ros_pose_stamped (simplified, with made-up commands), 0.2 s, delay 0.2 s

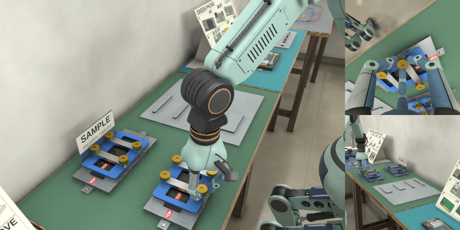R 297 387 53, 0 0 -100, 89 46 0, 25, tips 0 -20 147, 18 10 147, -18 10 147. Base. Camera 137 805 554, 40 -73 -56, -88 -47 -2
pose: {position: {x: 0.2966, y: 0.3872, z: 0.0530}, orientation: {x: 0.517, y: 0.856, z: -0.002, w: 0.001}}
gripper: {position: 0.0252}
thumb: {thumb_x: 0.0000, thumb_y: -0.0200, thumb_z: 0.1468}
index: {index_x: 0.0182, index_y: 0.0101, index_z: 0.1469}
middle: {middle_x: -0.0181, middle_y: 0.0104, middle_z: 0.1468}
base: {forward: 0.0000, left: 0.0000, turn_left: 0.000}

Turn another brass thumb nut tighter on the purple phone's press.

pose: {position: {x: 0.2965, y: 0.3871, z: 0.0524}, orientation: {x: 0.549, y: 0.836, z: -0.002, w: 0.001}}
gripper: {position: 0.0057}
thumb: {thumb_x: 0.0000, thumb_y: -0.0003, thumb_z: 0.1357}
index: {index_x: -0.0071, index_y: -0.0033, index_z: 0.1308}
middle: {middle_x: 0.0064, middle_y: -0.0038, middle_z: 0.1308}
base: {forward: -0.0001, left: -0.0001, turn_left: 0.000}
